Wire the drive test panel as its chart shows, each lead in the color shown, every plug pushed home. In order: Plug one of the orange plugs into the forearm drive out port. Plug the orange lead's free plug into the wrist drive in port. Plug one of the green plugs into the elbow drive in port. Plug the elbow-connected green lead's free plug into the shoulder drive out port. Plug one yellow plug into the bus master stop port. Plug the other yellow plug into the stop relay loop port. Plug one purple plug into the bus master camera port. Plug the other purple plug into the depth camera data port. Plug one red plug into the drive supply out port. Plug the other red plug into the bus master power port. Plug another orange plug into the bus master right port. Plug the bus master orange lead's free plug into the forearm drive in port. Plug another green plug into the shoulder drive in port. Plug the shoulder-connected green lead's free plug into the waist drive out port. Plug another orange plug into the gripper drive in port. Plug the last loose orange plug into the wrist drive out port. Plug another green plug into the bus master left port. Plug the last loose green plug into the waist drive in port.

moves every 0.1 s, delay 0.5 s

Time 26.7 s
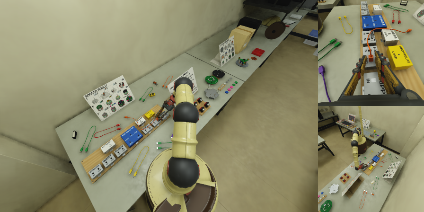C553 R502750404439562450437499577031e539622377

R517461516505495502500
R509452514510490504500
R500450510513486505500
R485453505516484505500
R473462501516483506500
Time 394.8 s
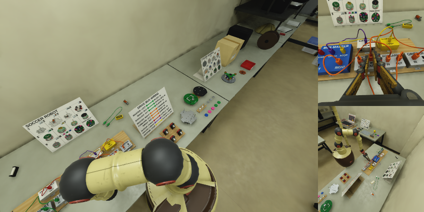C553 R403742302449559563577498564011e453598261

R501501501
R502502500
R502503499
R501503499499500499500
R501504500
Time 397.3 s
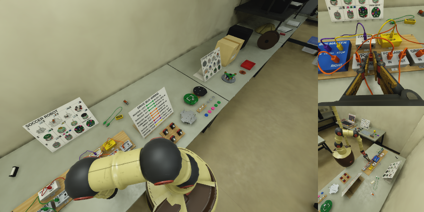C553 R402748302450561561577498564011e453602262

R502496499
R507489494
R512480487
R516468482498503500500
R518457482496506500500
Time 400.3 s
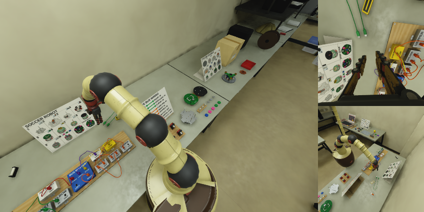C553 R384715383481597483576503435031e459581335

R499550508489504502500
R500544504492503502500
R501538502496502501500
R501528499498501501500e504560498
R501518497e504546495
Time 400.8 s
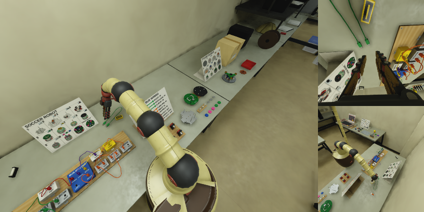C553 R386736397474587459570488429031e461618356

R501509497
hold
hold
hold
hold
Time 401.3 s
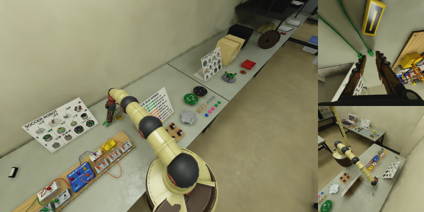C553 R385754399471583452568482429031e463646359

hold
R502497498
R502497497
R502496497
hold
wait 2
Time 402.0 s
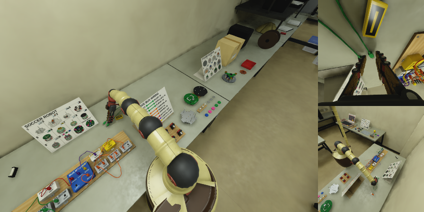C553 R385755399471583452568483429031e463647359

R502499498
R501500497
R500502497501500500500
R500503496501500499500
R500503496
R500503496
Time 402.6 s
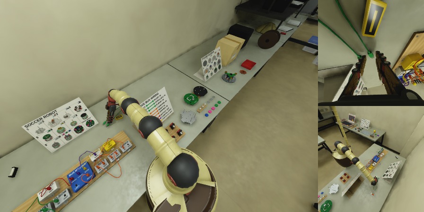C553 R385754399471583452568483429031e462646359

R500502497
R500503496
R500503496501500500500
R500503496501500499500
R499502497
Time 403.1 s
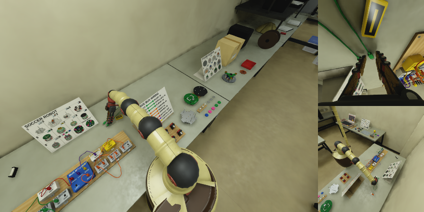C553 R384757398472584453568483429031e462648358

R499502495
R499501495
R499501495
R499501495
R503497498
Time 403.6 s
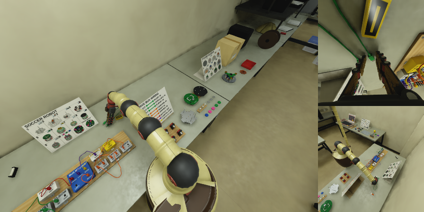C553 R383760397473584454568482429031e461651357

hold
hold
R502498498
hold
hold
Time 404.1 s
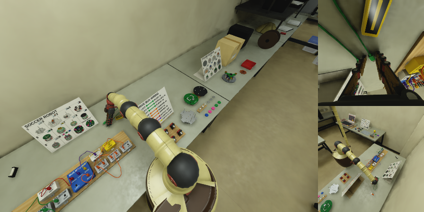C553 R382761396473585454568483429031e460651356

R502498498500500500469
R502497499
hold
hold
hold
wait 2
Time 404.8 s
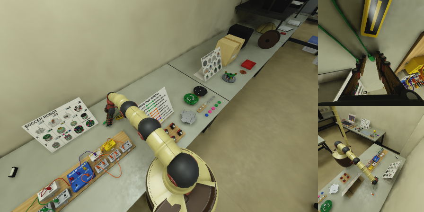C553 R382761396473584454568482429031e460651357

hold
hold
hold
R502496498
R502493498
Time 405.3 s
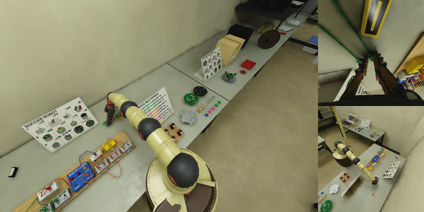C553 R382760396473584454568482429016e460651357

R502487498
R502480498
R502476498
R502478498
R502483498
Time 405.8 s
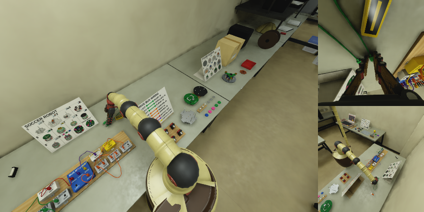C553 R382760396473584454568482429015e460650357

R502491498
hold
hold
hold
R498501490500504501500
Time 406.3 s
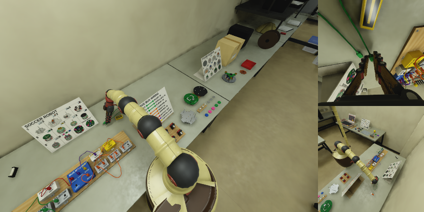C553 R382751396473585454568483429015e460640357

R495504481500507501500
R494506476500508500500
R494505476500508500500
R494506477500508500500
R494506477500509500500
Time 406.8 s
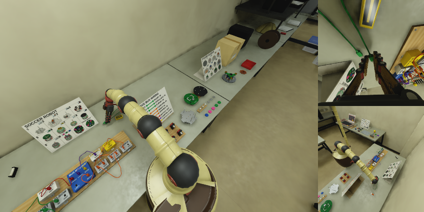C553 R382751393471584454565483426015e460638356

R494506477500509500500
R495505479500508500500
R498502487
R500500494500501500500
hold
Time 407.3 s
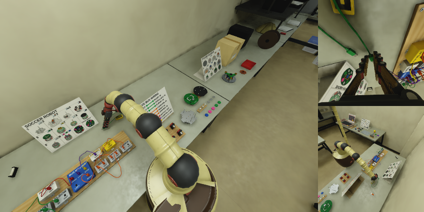C553 R378755383465584459555482418015e458629351

hold
hold
hold
R501497500
R501497501
